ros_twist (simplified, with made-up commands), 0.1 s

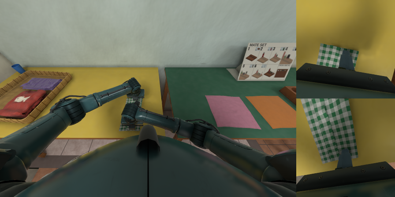R 371 84 18, 16 4 -99, -1 -100 -4, 0. L 584 82 20, 35 2 -94, -1 -100 -3, 0. Base. Head 0 50. Camera 106 0 587, 64 0 -77, 0 -100 0

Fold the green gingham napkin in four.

right_twist: {linear: {x: 0.000, y: 0.001, z: -0.014}, angular: {x: 0.00, y: 0.00, z: 0.00}}
right_gripper: {position: 0.000}
left_twist: {linear: {x: 0.001, y: 0.002, z: -0.014}, angular: {x: 0.00, y: 0.00, z: 0.00}}
left_gripper: {position: 0.000}
cmd_vel: {linear: {x: 0.000, y: 0.000}, angular: {z: 0.00}}
head: {pan: 0.00, tilt: 0.00}
